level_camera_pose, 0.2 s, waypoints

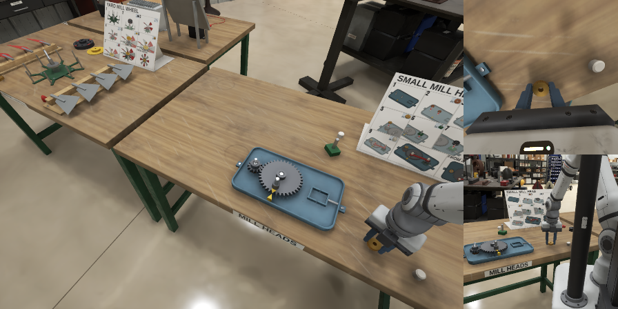R 397 633 229, 0 100 0, 63 0 -78, 32. Base. Head 65 49. Camera 669, 0 75 66, 100 0 0
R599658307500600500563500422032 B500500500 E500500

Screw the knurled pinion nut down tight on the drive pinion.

R593653313500600500568500426022
